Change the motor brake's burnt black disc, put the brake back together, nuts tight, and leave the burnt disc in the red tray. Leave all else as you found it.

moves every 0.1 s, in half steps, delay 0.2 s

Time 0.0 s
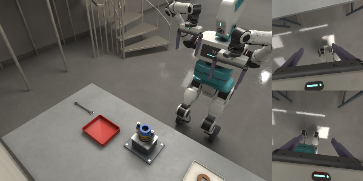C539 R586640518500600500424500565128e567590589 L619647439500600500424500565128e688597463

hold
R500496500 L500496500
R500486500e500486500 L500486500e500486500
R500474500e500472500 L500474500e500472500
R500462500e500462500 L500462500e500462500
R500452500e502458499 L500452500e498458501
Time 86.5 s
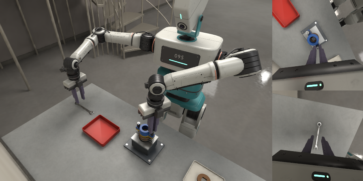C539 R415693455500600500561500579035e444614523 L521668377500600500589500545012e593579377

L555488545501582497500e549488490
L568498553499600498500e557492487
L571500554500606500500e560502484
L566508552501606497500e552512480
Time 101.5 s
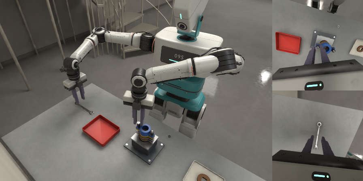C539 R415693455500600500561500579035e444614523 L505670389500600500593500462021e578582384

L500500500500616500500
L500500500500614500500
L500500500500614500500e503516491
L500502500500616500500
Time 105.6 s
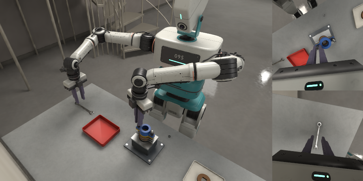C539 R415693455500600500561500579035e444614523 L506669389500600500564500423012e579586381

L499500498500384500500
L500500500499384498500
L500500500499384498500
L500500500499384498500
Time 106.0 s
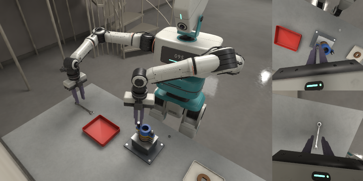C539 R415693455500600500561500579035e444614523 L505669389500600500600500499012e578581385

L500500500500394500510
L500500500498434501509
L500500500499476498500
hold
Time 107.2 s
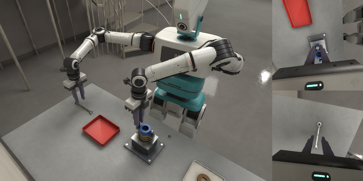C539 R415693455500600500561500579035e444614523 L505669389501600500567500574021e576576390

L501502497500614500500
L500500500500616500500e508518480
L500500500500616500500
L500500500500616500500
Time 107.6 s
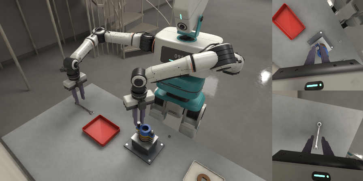C539 R415693455500600500561500579035e444614523 L505669389500600500596500526021e577580386

L499502498500616500500
L500500500501616502500
L500500500501614502500
L500500500500614500500e503516491
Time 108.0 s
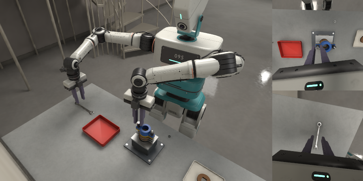C539 R415693455500600500561500579035e444614523 L505669389500600499582499443021e578584382

L500502500500616500500
L499500503500616500500
L500500500500616500500
L500500500500616500500
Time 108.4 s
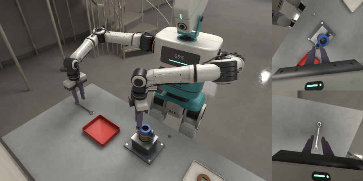C539 R415693455500600500561500579035e444614523 L505669389499600500509500400021e579589379

L500500500500616500500
L500500500500616500500
L500500500500616500500e499512496
L500502500500614500500
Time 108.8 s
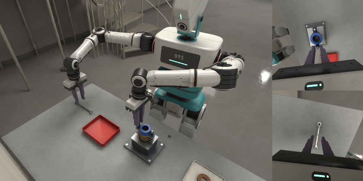C539 R415693455500600500561500579035e444614523 L505669389500600500429500429021e580594377

L500500500500614500500
L500500500500616500500
L500500500500616500500
L500500500500616500500
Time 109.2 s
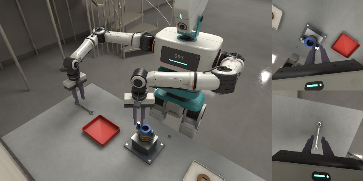C539 R415693455500600500561500579035e444614523 L505669389500600501400500508021e580597376

L502500499498616501500e497506499
L500502500498608501479
L500500500500568500500
hold
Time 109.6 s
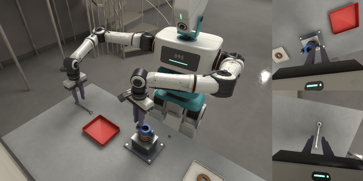C539 R415693455500600500561500579035e444614523 L506670389500600501442500582021e579600375

hold
L500500500
hold
hold
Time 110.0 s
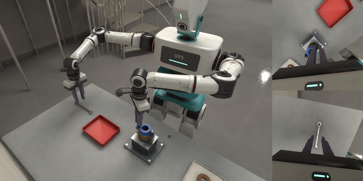C539 R415693455500600500561500579035e444614523 L505670389500600501469499595012e579601375

hold
L500500500500452500500
L500500500500404500500
L500500500500386500500
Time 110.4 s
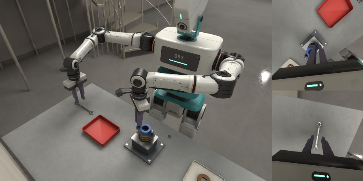C539 R415693455500600500561500579035e444614523 L505670389500600501465500594012e579601375

L500500500500384500500e499482504
L500500500500384500500
L500500500500384500500
L500500500500384500500
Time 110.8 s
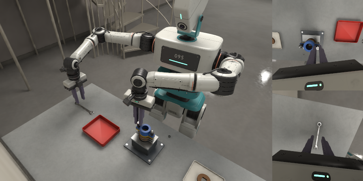C539 R415693455500600500561500579035e444614523 L505669389500600500411500545012e579598376

L500500500500386500500
L500500500500386500500
L500500500500384500500e499478509
L500500500500384500500
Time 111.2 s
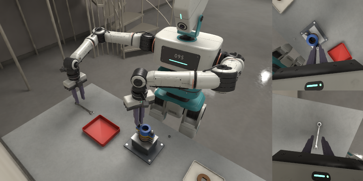C539 R415693455500600500561500579035e444614523 L505669389500600500413500451012e579595377

L500500500500384500500
L500500500500384500500
L500500500500384500500
L500500500500384500500e496474514
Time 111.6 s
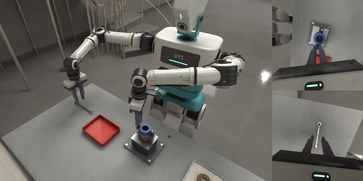C539 R415693455500600500561500580035e444614523 L505669389500600500482500402012e579591378

L500500500500384500500
L500500500500384500500
L500500500500386500500
L500500500499386498500
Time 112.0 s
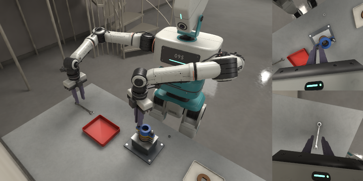C539 R415693455500600500561500579035e444614523 L505669389499600500564500423012e579586381

L500500500499384498500
L500500500500384500500
L500500500500384500500e492472526
L500500500499384498500
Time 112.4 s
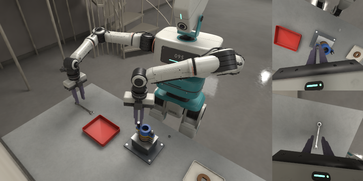C539 R415693455500600500561500579035e444614523 L505669389500600500600500499012e578582384

L500500500499392498510
L500500500500434500509
L500500500500476500500
hold
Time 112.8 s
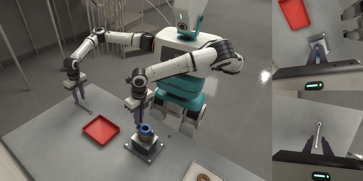C539 R415693455500600500561500579035e444614523 L505669389500600500570500571012e576576389

hold
hold
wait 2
L500500500500550500500
L500500500500598500500
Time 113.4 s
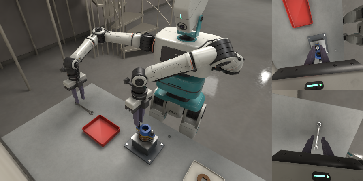C539 R415693455500600500561500579035e444614523 L506669389500600500567500574021e576576390

L499500498500614500500
L499500498500614500500
L500500500500616500500
L500500500500616500500
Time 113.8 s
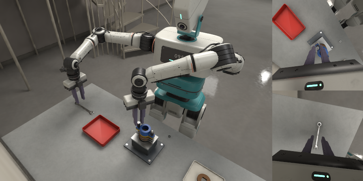C539 R415693455500600500561500579035e444614523 L505669389500600500597500526021e577579386

L500500500500616500500
L500500500500616500500e506518487
L500502500500616500500
L500500500500616500500
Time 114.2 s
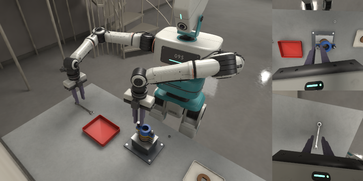C539 R415693455500600500561500579035e444614523 L505669389500600500582500443021e578585382

L500500500501614502500
L500500500500614500500
L500502500500616500500
L500500500500616500500e502514493
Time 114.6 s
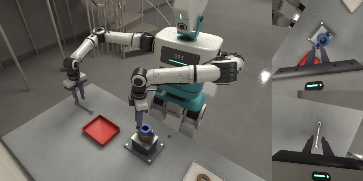C539 R415693455500600500561500579035e444614523 L505669389499600500509500400021e579589379

L500500500500616500500
L501500502500616500500
L500502500500616500500
L500500500500616500500
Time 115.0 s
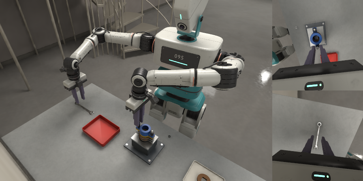C539 R415693455500600500561500579035e444614523 L505669389499600500429500429021e580593377

L500500500500616500500
L500500500499614498500e498506501
L500500500499614498500
L500500500500616500500
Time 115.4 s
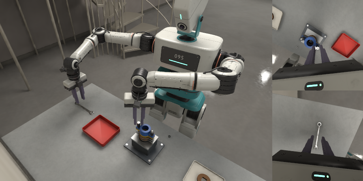C539 R415693455500600500561500579035e444614523 L505669389500600501400499509021e580597376

L500502500500616500500
L500500500500608500479
L500500500500568500500
L500500500500524500500
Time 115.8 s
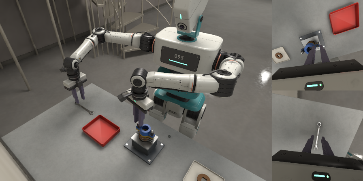C539 R415693455500600500561500579035e444614523 L505669389500600500442500582021e579600375

hold
hold
hold
hold
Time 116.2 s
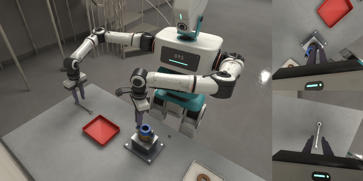C539 R415693455500600500561500579035e444614523 L505669389500600501470500595012e579601375

hold
L500500500500452500500
L500500500500402500500
L500500500500384500500e501482504
L500500500500382500500
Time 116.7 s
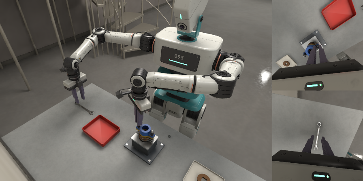C539 R415693455500600500561500579035e444614523 L505669389500600501447500585012e579601375

L500500500500382500500
L500500500500384500500
L500500500500384500500
L500500500500382500500
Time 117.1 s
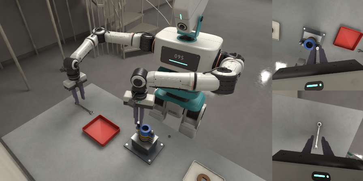C539 R415693455500600500561500579035e444614523 L505669389500600501401500513012e580597376

L500500500500382500500e500480506
L500500500500382500500
L500500500500382500500
L500500500500382500500
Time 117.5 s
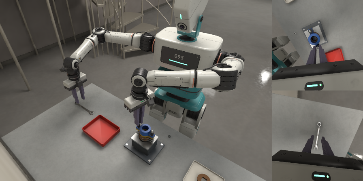C539 R415693455500600500561500579035e444614523 L505669389500600500427500431012e580594377

L500500500500382500500e497478511
L500500500500384500500
L500500500500384500500
L500500500500382500500
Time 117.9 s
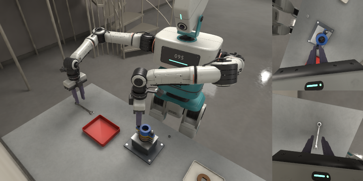C539 R415693455500600500561500579035e444614523 L506669389500600500508500400012e579590379

L499500498500382500500
L499500498500382500500e494472519
L499500498500382500500
L500500500500382500500
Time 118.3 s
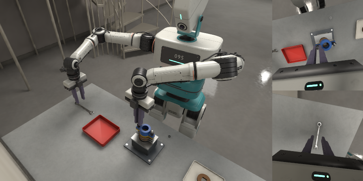C539 R415693455500600500561500579035e444614523 L505669389500600500582500443012e579586381

L500500500499384498500
L500498500499392498500
L500496500500432500500
L500494500498476501500
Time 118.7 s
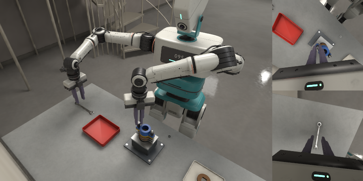C539 R415693455500600500561500579035e444614523 L506669389500600500596500526012e577580386

L500496500500496500500
hold
L500500500
hold
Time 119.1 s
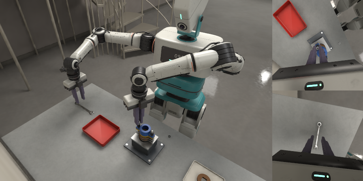C539 R415693455500600500561500579035e444614523 L505668389500600500589500545012e577578387

L502496499
L505478503500504500500
L515462506500516500500
L540470518500550500500
L568488532500586500500
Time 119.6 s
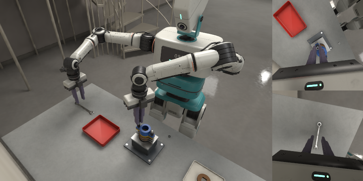C539 R415693455500600500561500579035e444614523 L506666389500600500590500544012e578577387

L582498536500604500500
L584500537499606498500
L580506537501608497500
L575514534501608497500e551510470
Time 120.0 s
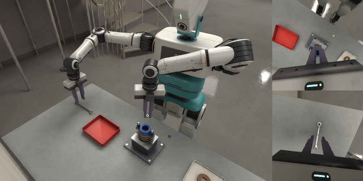C539 R415693455500600500561500579035e444614523 L518662395499600499600501490012e590573382

L560532528501608497500e535522472
L545550521501608497500e518538471
L528570514499608498500e501552470
L516582509500608500500e489558474
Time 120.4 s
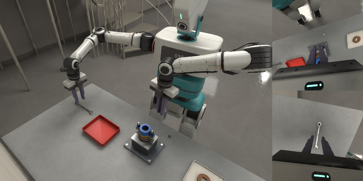C539 R415693455500600500561500579035e444614523 L534666402499600499561500421012e601575376

L509590508502606499500e484562476
L506592504502604499500e481562481
L503592503501588502500
L503588503499564503500
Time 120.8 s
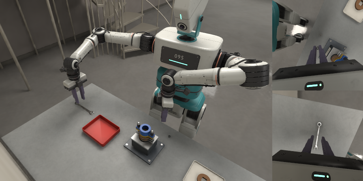C539 R415693455500600500561500579035e444614523 L539683405500600500484500401012e599588370

L501574502498534501500
L500556500500512500500
L500538500
L500526500
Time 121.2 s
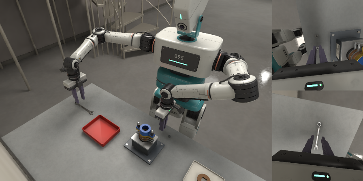C539 R415693455500600500561500579035e444614523 L539702405500600500439500421012e594599368

L500512500
hold
hold
L500500500500500500510
